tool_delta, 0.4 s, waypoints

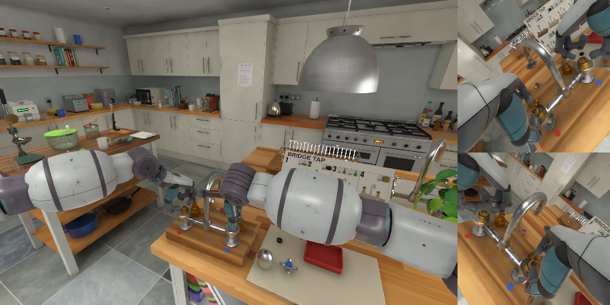R 16 485 557, 0 100 0, 10 0 99, 18, tips 24 31 133, 26 84 135, 9 54 92. L -175 487 641, 0 100 0, -67 0 -74, 18, tips 24 -31 133, 26 -84 135, 9 -55 92. Base. Head 23 22. Camera 619, 0 38 93, 100 0 0

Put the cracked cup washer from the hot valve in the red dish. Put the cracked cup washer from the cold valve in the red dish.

R500500507500500500499t500501500i500501500m500500501 L500500506500500500499t500499500i500501500m500501500 B500500500 E499500
